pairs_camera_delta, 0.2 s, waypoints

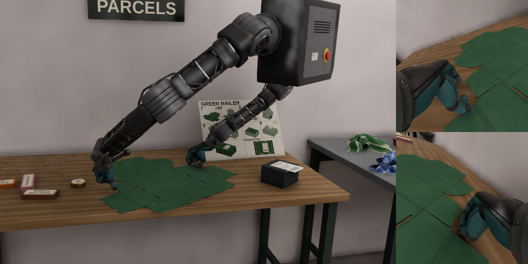R -22 165 1765, -20 98 9, -80 -22 56, 0, tips 17 41 104, 20 50 106, 7 45 63, -10 43 56. L -332 208 1475, 15 90 41, 53 27 -80, 22, tips 16 -18 107, 18 -66 108, 6 -43 75, -10 -40 66. Base. Camera 597, 3 -97 -25

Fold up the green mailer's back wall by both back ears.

R: position x=+1 y=+4 z=+1 rotation rx=+0.0 ry=+0.0 rz=-0.1 thumb thumb_x=+4 thumb_y=+19 thumb_z=-12 index index_x=+5 index_y=-16 index_z=-13 middle middle_x=+0 middle_y=+0 middle_z=+0 ring ring_x=+0 ring_y=-1 ring_z=+1 | L: position x=+0 y=+0 z=+0 grip=-2 thumb thumb_x=+0 thumb_y=+0 thumb_z=+0 index index_x=+0 index_y=+5 index_z=+0 middle middle_x=+0 middle_y=+0 middle_z=+0 ring ring_x=+0 ring_y=+0 ring_z=+0 | base forward=+0 left=+0 turn_left=+0.0
